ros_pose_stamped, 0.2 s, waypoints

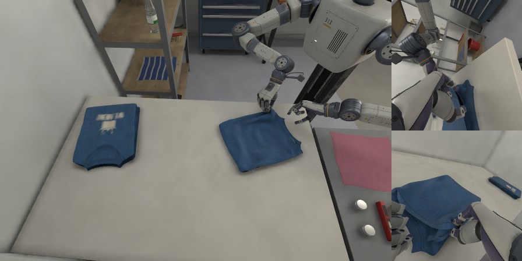R 461 64 860, 0 28 -96, 99 13 4, 1, tips 17 36 125, 22 52 126, 8 51 126, -13 47 122, -28 49 109. L 386 165 864, 54 -17 -82, 0 98 -20, 25, tips 15 -19 124, 15 -75 125, 6 -43 74, -10 -40 66, -22 -39 59. Base. Camera 1064 439 1641, -24 -48 -84, -88 48 -2
right_pose: {position: {x: 0.4605, y: 0.0642, z: 0.8601}, orientation: {x: -0.650, y: -0.747, z: -0.107, w: 0.092}}
right_gripper: {position: 0.0007}
right_thumb: {thumb_x: 0.0172, thumb_y: 0.0358, thumb_z: 0.1253}
right_index: {index_x: 0.0218, index_y: 0.0522, index_z: 0.1262}
right_middle: {middle_x: 0.0081, middle_y: 0.0508, middle_z: 0.1264}
right_ring: {ring_x: -0.0128, ring_y: 0.0471, ring_z: 0.1220}
right_little: {little_x: -0.0279, little_y: 0.0493, little_z: 0.1093}
left_pose: {position: {x: 0.3865, y: 0.1646, z: 0.8636}, orientation: {x: -0.030, y: 0.954, z: -0.098, w: 0.281}}
left_gripper: {position: 0.0253}
left_thumb: {thumb_x: 0.0152, thumb_y: -0.0187, thumb_z: 0.1240}
left_index: {index_x: 0.0150, index_y: -0.0746, index_z: 0.1251}
left_middle: {middle_x: 0.0062, middle_y: -0.0434, middle_z: 0.0743}
left_ring: {ring_x: -0.0099, ring_y: -0.0399, ring_z: 0.0663}
left_little: {little_x: -0.0217, little_y: -0.0395, little_z: 0.0592}
base: {forward: 0.0000, left: 0.0000, turn_left: 0.000}

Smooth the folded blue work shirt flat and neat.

right_pose: {position: {x: 0.4602, y: 0.0607, z: 0.8600}, orientation: {x: -0.643, y: -0.750, z: -0.114, w: 0.103}}
right_gripper: {position: 0.0000}
right_thumb: {thumb_x: 0.0204, thumb_y: 0.0780, thumb_z: 0.1024}
right_index: {index_x: 0.0182, index_y: 0.0273, index_z: 0.1142}
right_middle: {middle_x: 0.0048, middle_y: 0.0380, middle_z: 0.1193}
right_ring: {ring_x: -0.0128, ring_y: 0.0470, ring_z: 0.1220}
right_little: {little_x: -0.0277, little_y: 0.0496, little_z: 0.1093}
left_pose: {position: {x: 0.3848, y: 0.1537, z: 0.8637}, orientation: {x: -0.016, y: 0.946, z: -0.103, w: 0.308}}
left_gripper: {position: 0.0257}
left_thumb: {thumb_x: 0.0153, thumb_y: -0.0184, thumb_z: 0.1240}
left_index: {index_x: 0.0148, index_y: -0.0748, index_z: 0.1251}
left_middle: {middle_x: 0.0064, middle_y: -0.0435, middle_z: 0.0746}
left_ring: {ring_x: -0.0099, ring_y: -0.0399, ring_z: 0.0664}
left_little: {little_x: -0.0213, little_y: -0.0388, little_z: 0.0598}
